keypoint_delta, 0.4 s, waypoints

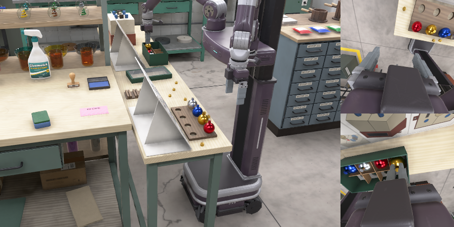R -134 746 2304, 0 100 0, -26 0 96, 11. L 268 615 1246, 0 100 0, -27 0 96, 94. Base. Camera 841, 1 49 87, 100 -2 0

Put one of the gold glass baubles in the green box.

R501525500497501505500501496 B500500500
